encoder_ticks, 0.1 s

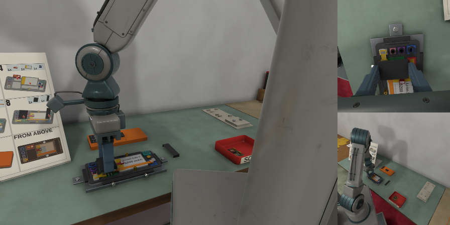R joints -42 30 29 123 -27 33 -28, 223 376 47, 0 -1 -100, 88 48 0, 50. Torso joints 481. Base. Camera -197 232 325, 94 1 -34, 3 -100 5
1565,2391,2377,3452,1742,2425,1733,50,481,0,0,2048

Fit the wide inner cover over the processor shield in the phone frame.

1566,2393,2372,3456,1738,2419,1733,41,481,0,0,2048
